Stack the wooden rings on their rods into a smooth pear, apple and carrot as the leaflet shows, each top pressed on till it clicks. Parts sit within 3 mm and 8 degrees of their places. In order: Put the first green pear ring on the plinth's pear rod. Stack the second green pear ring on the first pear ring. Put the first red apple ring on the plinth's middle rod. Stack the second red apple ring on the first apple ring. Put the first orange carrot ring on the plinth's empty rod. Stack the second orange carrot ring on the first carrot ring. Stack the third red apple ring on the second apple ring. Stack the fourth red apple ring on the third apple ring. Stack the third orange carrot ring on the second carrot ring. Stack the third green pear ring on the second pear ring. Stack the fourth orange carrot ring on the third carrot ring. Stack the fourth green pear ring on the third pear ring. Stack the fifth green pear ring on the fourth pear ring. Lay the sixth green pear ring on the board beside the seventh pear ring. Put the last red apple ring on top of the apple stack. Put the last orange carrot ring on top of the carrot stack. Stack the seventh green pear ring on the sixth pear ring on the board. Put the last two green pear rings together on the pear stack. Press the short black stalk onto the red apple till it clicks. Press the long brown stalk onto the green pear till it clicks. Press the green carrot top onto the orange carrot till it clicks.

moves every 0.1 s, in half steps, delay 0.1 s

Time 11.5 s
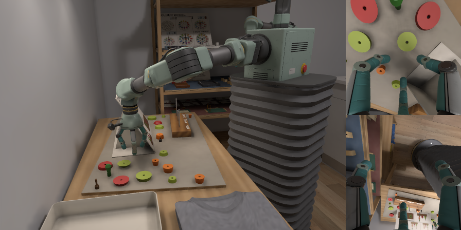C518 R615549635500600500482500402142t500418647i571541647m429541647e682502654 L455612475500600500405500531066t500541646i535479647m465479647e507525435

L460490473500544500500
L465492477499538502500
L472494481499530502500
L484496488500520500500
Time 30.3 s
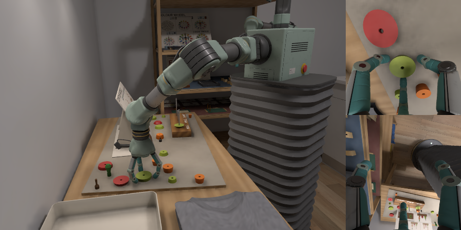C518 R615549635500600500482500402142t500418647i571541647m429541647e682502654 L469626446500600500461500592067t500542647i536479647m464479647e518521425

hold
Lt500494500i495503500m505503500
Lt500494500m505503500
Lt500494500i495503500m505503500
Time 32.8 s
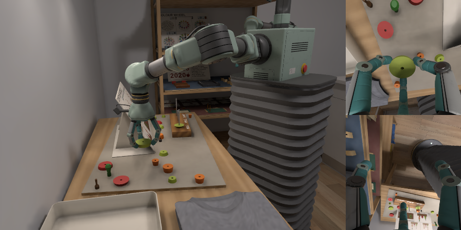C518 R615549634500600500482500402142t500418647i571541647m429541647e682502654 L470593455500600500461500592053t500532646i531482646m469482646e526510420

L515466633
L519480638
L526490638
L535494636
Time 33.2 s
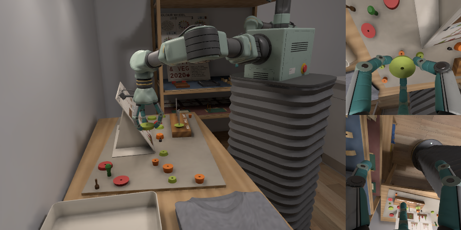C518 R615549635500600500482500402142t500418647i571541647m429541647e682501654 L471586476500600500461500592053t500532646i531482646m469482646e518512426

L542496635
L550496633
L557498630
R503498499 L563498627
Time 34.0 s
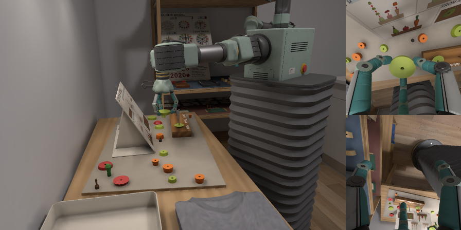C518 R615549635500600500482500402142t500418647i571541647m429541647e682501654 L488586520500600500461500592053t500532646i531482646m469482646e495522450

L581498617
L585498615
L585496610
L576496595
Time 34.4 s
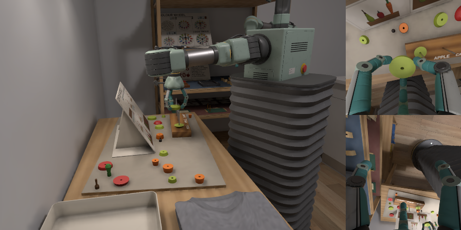C518 R615549635500600500482500402142t500418647i571541647m429541647e682501654 L500586539500600500461500592053t500532646i531482646m469482646e485527471

L561496577
L539498547
hold
hold
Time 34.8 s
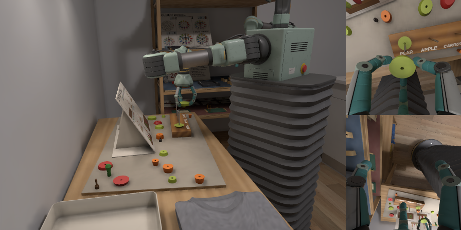C518 R615549635500600500482500402142t500418647i571541647m429541647e682501654 L511586553500600500461500592053t500532646i531482646m469482646e482531490

hold
Li488506497
hold
hold
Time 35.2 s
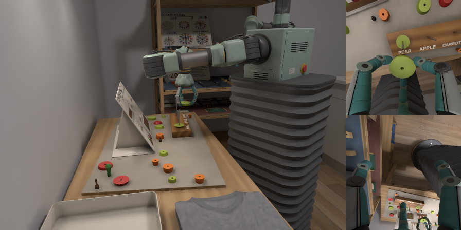C518 R615549635500600500482500402142t500418647i571541647m429541647e682501654 L512586554500600500461500592053t500532646i531482646m469482646e482531491

hold
hold
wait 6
L487506499
L471514501
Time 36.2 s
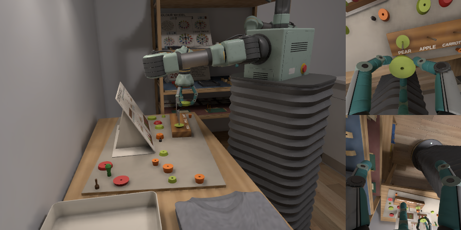C518 R615549635500600500482500402142t500418647i571541647m429541647e682501654 L512586554500600500461500592053t500532646i531482646m469482646e482531491

L457522502
L456522504
L467520504
L483518501
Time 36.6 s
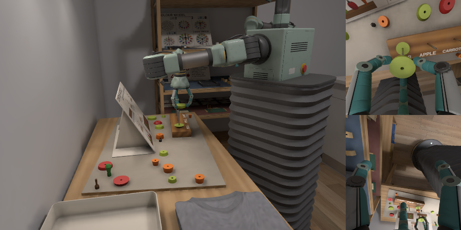C518 R615549635500600500482500402142t500418647i571541647m429541647e682501654 L505590555500600500461500592053t500532646i531482646m469482646e482532489

L496516500
L501514498
L503514499
L501520498
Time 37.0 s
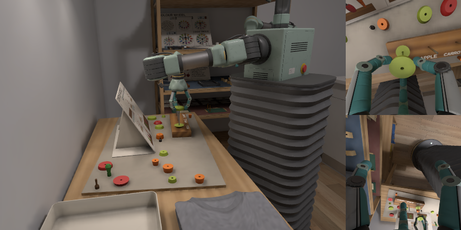C518 R615549635500600500482500402142t500418647i571541647m429541647e682501654 L504593555500600500461500592053t500532646i531482646m469482646e482533488

L501536498
L501554498
L501564498
L501570498
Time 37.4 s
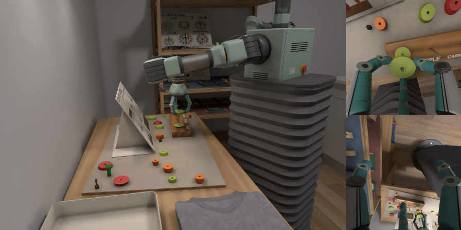C518 R615549635500600500482500402142t500418647i571541647m429541647e682501654 L504600555500600500461500592053t500532646i531482646m469482646e483536488

L501570498
L501568498
L501550498
L501530498t500493498i491505498m509505498
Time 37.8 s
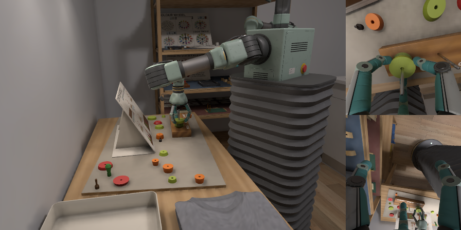C518 R615549635500600500482500402142t500418647i571541647m429541647e682501654 L504611555500600500461500592053t500532646i531482646m469482646e484542488

L501512498t500498499i497502499m503502499
Lt500501500i501500500m499500500
Lt500502500i502499500m498499500
Lt500503500i503498500m498498500
Lt500504500i504498500m497498500
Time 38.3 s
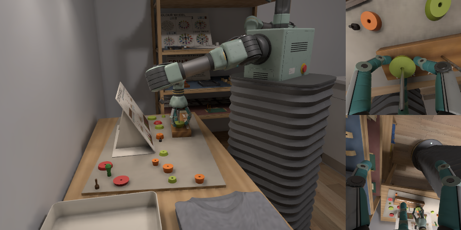C518 R615549635500600500482500402142t500418647i571541647m429541647e682501654 L504614555500600500461500592056t500534647i532481646m467482646e484544488

Lt500507500m496497500
Lt500505500i501500500m498499500
hold
hold
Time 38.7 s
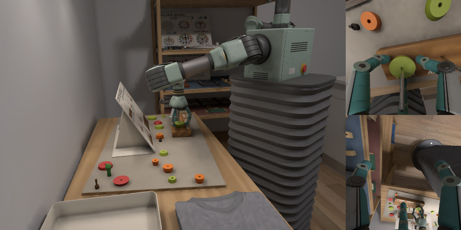C518 R615549635500600500482500402142t500418647i571541647m429541647e682501654 L504614555500600500461500592066t500540647i535479646m464479646e484544488

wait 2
L501490498
L501478498
L501444498
L503410499
L503386499
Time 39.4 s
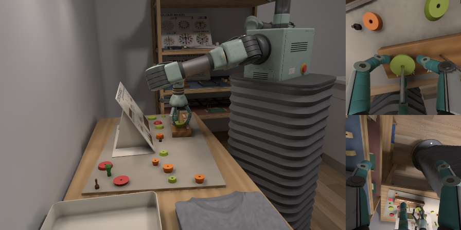C518 R615549635500600500482500402142t500418647i571541647m429541647e682501654 L504611555500600500461500592066t500541646i535480646m464479646e484543488

L502378504t500496500i497502500m503502500
L501384526498504499500t500497500
L498394557498508499500t500494499i492505499m508505499
L496418591498512499500t500499500i499501500m501501500
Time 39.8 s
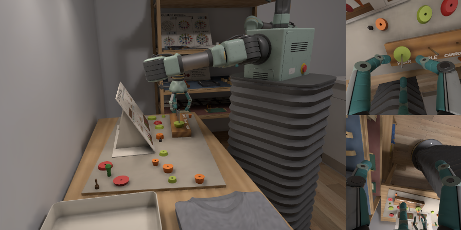C518 R615549635500600500482500402142t500418647i571541647m429541647e682501654 L504592556500600501461499592061t500538647i533481646m466480647e482534489

L495440616500514500500t500495499i495503499m505503499
L494462630500514500500t500501501i502499501m499499501
L495476635500514500500
L494486637500514500500
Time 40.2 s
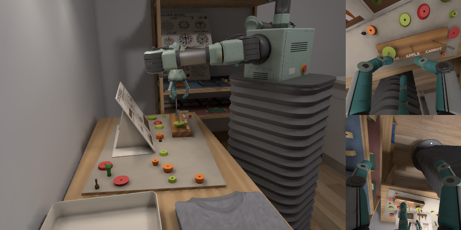C518 R615549635500600500482500402142t500418647i571541647m429541647e682501654 L502581574500600500468500595052t500534646i529483646m470483646e481528507

L493494639502516501500m499499500
L491502638501516503500
L492512636501514503500
L493528631502514501500
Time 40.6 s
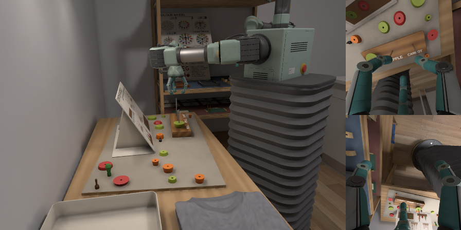C518 R615549635500600500482500402142t500418647i571541647m429541647e682501654 L501580597501600499476501597057t500536647i531482647m468482647e485525528

L493544627502514501500
L494566614503514502500
L494588599503514502500
L497608575503514502500
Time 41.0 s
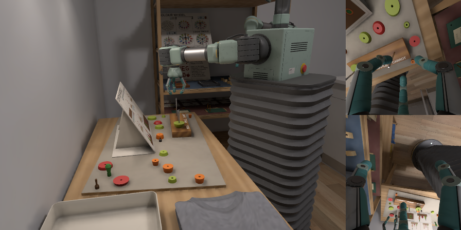C518 R615549635500600500482500402142t500418647i571541647m429541647e682501654 L500586619501600499484501599057t500537647i531482647m468481647e495527548

L496620553502514501500
L497612531502512501500
L499592513502510501500
L499558502
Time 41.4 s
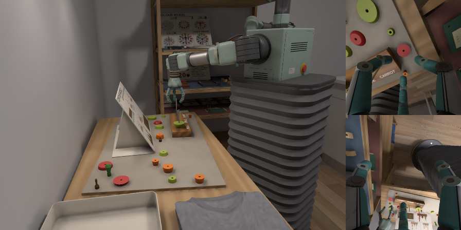C518 R616549635500600500482500402142t500418647i571541647m429541647e682501654 L499605630501600499492501600057t500537647i531482647m468481647e506537560

L499530497
hold
hold
hold
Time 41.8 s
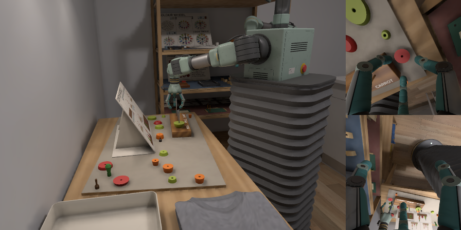C518 R616549635500600500482500402142t500418647i571541647m429541647e682501654 L499612631500600500494500600057t500537647i531482647m468481647e508541562

hold
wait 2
L500496493
hold
hold
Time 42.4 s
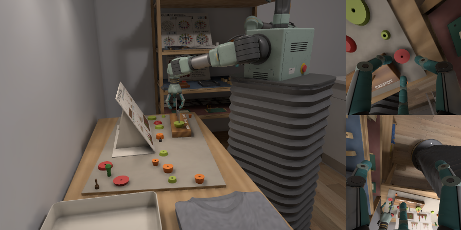C518 R616549635500600500482500402142t500418647i571541647m429541647e682501654 L499613631500600500494500600057t500537647i531482647m468481647e508541561

hold
hold
L498534492
L496568491
L497576489
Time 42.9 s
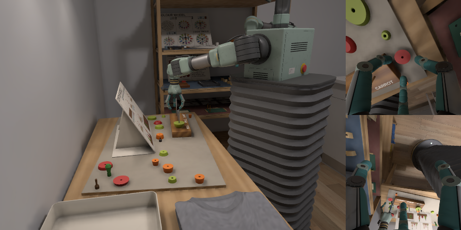C518 R616549635500600500482500402142t500418647i571541647m429541647e682501654 L499615630500600500494500600057t500537647i531482647m468481647e508542561

L498556492
L499532495
L500520496
L502512497
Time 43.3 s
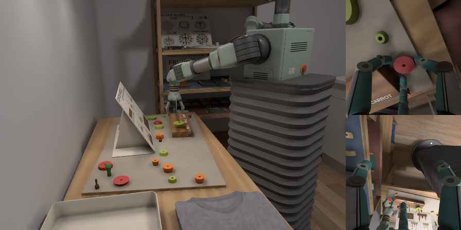C518 R616549635500600500482500402142t500418647i571541647m429541647e682501654 L498625630500600500494500600057t500537647i531482647m468481647e512548562

L500508496
L500504496
hold
hold
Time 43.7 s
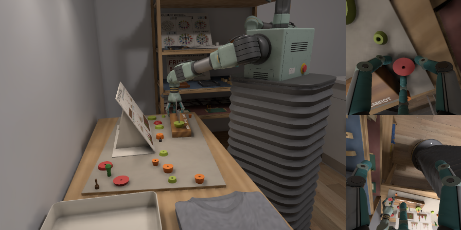C518 R616549635500600500482500402142t500418647i571541647m429541647e682501654 L498626630500600500494500600057t500537647i531482647m468481647e513549563

hold
L500496496i501499500
L500492496
hold
Li501500500
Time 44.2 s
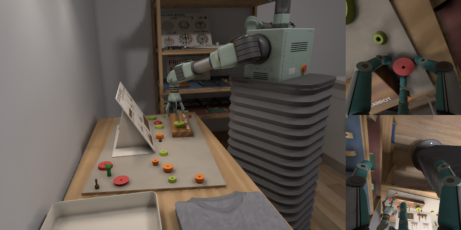C518 R615549635500600500482500402142t500418647i571541647m429541647e682501654 L498626630500600500495500600058t500537647i532481647m468481647e513549563

L501492494
hold
hold
hold
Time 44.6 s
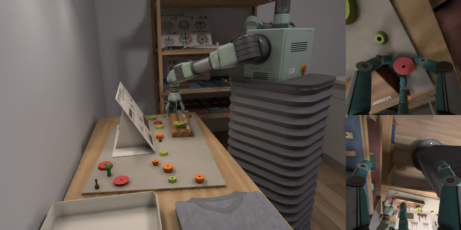C518 R616549635500600500482500402142t500418647i571541647m429541647e682501654 L498625630500600500494500600058t500537647i532482647m468481647e512548562

Lt500494500i495502500m504503500
hold
Lt500494500i495502500m504503500
Lt500496500i496503500m504502500
Lt500498500i499501500m501500500
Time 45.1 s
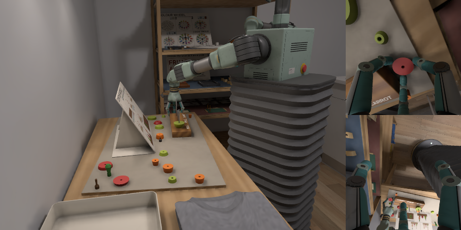C518 R616549635500600500482500402142t500418647i571541647m429541647e682501654 L498625630500600500494500600048t500531647i528483647m471484647e512548562

Lt500495498i495503498m505503498
Li494503498m506503498
Lt500494498i493504498m507504498
hold
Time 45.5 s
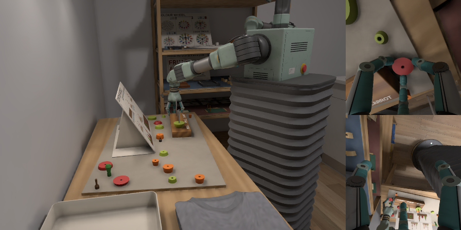C518 R616549635500600500482500402142t500418647i571541647m429541647e682501654 L498625630500600500494500600046t500529647i527484646m473484646e512548562

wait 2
L502492497
L500486496
L500478496
L500468496
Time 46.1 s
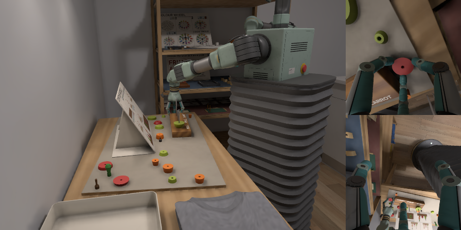C518 R616549635500600500482500402142t500418647i571541647m429541647e682501654 L499625630500600500494500600045t500529646i527484647m473484646e512548562

L502458497
L502444497
L500428496
L501406491500498500500e476456490
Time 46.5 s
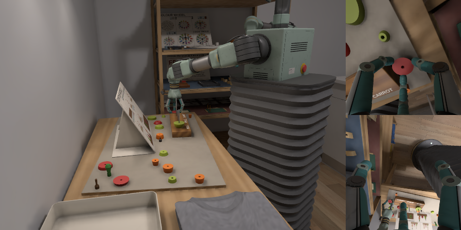C518 R616549635500600500482500402142t500418647i571541647m429541647e682501654 L499619630500600500495500600045t500529646i527484647m473484646e509545561

L503388488500494500500
L505376477500492500500
L507374465500492500500
L510382445498492499500
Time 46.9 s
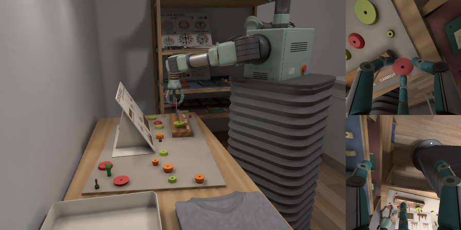C518 R616549635500600500482500402142t500418647i571541647m429541647e682501654 L499602629500600500492500600045t500529646i527484647m473484646e504536558

L514394427498492499500
L518414405498492499500
L522436390500492500500
L523460378499492497500
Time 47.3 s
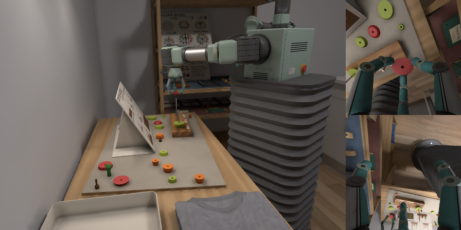C518 R616549635500600500482500402142t500418647i571541647m429541647e682501654 L501585619499600500487500599045t500529646i527484647m473484646e495526548

L526480373499492497500e453506397
L525500370499492497500e459520393
L527516371498492499500e468530399
L525536377498492499500
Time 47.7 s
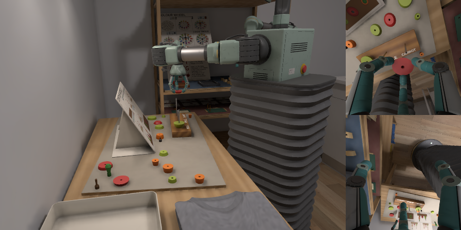C518 R616549635500600500482500402142t500418647i571541647m429541647e682502654 L505580599500600501483499599045t500529646i527484647m473484646e486525530

L521554391498492499500
L517566419498494499500
L510564450
L506546475500496500500i493503498m506505498
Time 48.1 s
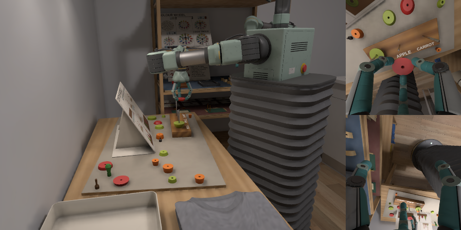C518 R615549635500600500482500402142t500418647i571541647m429541647e682501654 L508588580500600500479500598045t500529646i527484647m473484646e483531515

L503524490500498500500
hold
hold
L502498497
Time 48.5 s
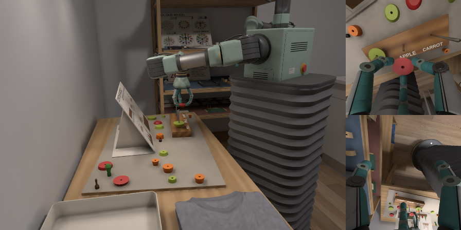C518 R615549635500600500482500402142t500418647i571541647m429541647e682501654 L509594578500600500477500597045t500529646i527484647m473485646e483535512

hold
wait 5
L489506503
L476514509
L465520511
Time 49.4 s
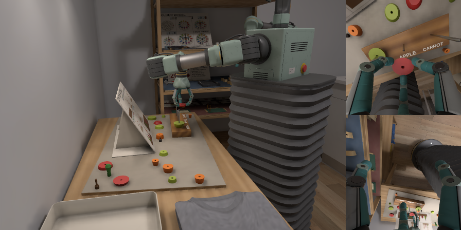C518 R615549635500600500482500402142t500418647i571541647m429541647e682501654 L508594578500600500477500597045t500529647i527484647m473485646e483535512

L465522511
L474520508i494504498m506503498
L486516503
L496514500
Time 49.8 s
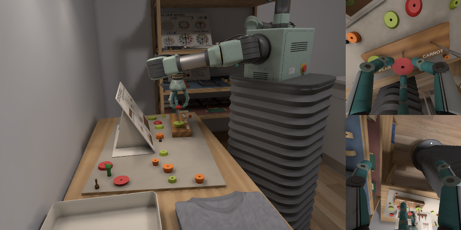C518 R615549635500600500482500402142t500418647i571541647m429541647e682501654 L503598580500600500477500597045t500529647i527484647m473485646e483537512

L501512498
L502516497
L501522498
L501538498
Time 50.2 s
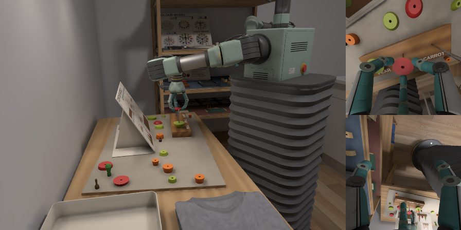C518 R615549635500600500482500402142t500418647i571541647m429541647e682501654 L502601580500600500477500597045t500529646i527484647m473484646e483538512

L501556498
L501570498
L501572498
L501554498
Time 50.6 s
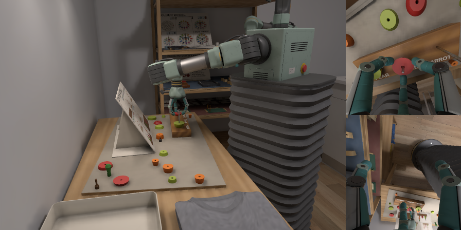C518 R615549635500600500482500402142t500418647i571541647m429541647e682501654 L502609580500600500477500597045t500529646i527484647m473484646e484543512

L501532498t500497500i495503499m505503499
Lt500499500i498501500m502501500
Lt500501500i501500500m499500500
Lt500502500i502499500m498499500
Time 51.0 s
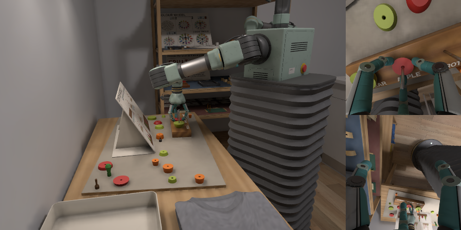C518 R615549635500600500482500402142t500418647i571541647m429541647e682501654 L502616580500600500477500597046t500530647i527484647m472484647e486547512

Lt500503500i503498500m497498500
Lt500504500i504498500m496498500
Lt500505500i503499500m498498500
Lm499499500
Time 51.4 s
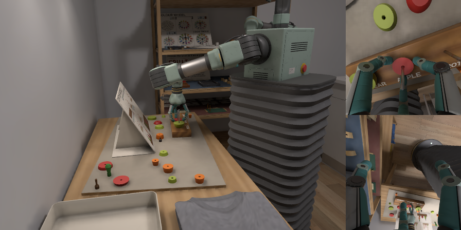C518 R615549635500600500482500402142t500418647i571541647m429541647e682501654 L502616580500600500477500597052t500533647i530482647m470483647e486547512

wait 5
L501498498
hold
L500498500
hold
hold
hold
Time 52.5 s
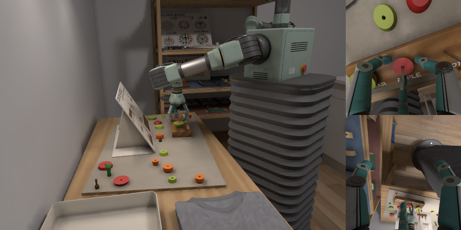C518 R615549635500600500482500402142t500418647i571541647m429541647e682501654 L502617580500600500477500597057t500536647i531482647m469482647e486547512

L501490498
L501480498
L501456498
L501434498
L501416498
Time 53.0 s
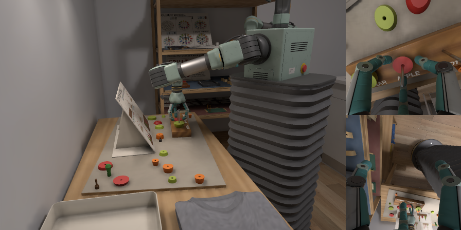C518 R615549635500600500482500402142t500418647i571541647m429541647e682501654 L502614580500600500477500597057t500536647i531482647m469482647e485545513

L501410494t500503500i503498500m497498500
L496400476t500505500i504497500m496497500
L484394453m496498500
L472404422
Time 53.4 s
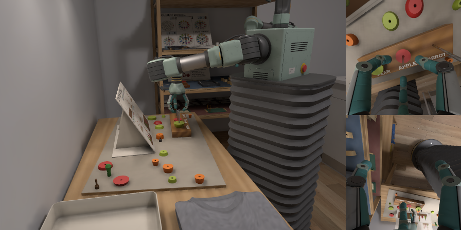C518 R615549635500600500482500402142t500418647i571541647m429541647e682501654 L502600580500600500477500597061t500539647i533481647m467481647e483537512

L463420398
L458442381
L455454374
L452466370
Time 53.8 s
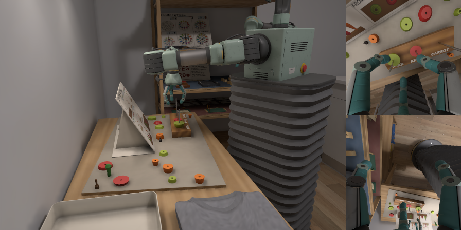C518 R615549635500600500482500402142t500418647i571541647m429541647e682501654 L496586565500600500477500597066t500541647i535479647m465480647e481528496

L453472369
L453480369
L453484366
L453488366
